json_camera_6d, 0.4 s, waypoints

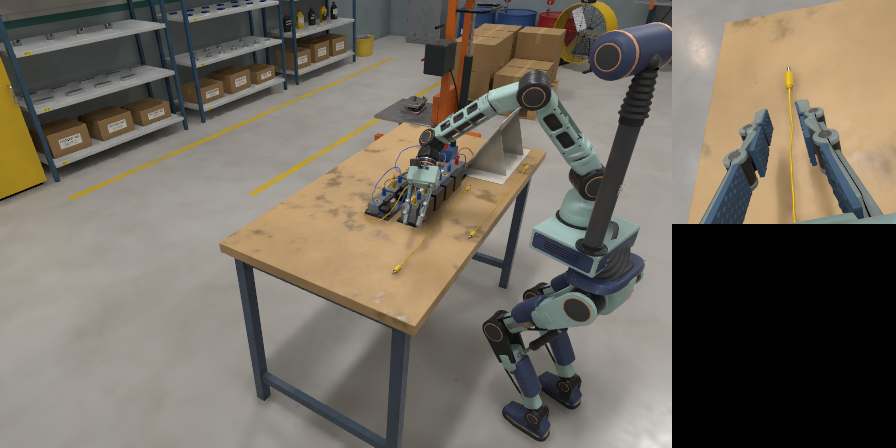R 250 -15 1565, -26 94 -21, -92 -18 36, 29. Base. Camera 944, -2 -85 -53
{"arm": {"position": [0.250, -0.015, 1.565], "rotation": [-0.300, -0.286, -0.910, -0.916, -0.178, 0.358], "gripper": 0.029}, "base": [0.000, 0.000, 0.000]}

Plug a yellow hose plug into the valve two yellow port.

{"arm": {"position": [0.235, 0.073, 1.562], "rotation": [-0.299, -0.502, -0.812, -0.844, -0.258, 0.470], "gripper": 0.028}, "base": [0.000, 0.000, 0.000]}
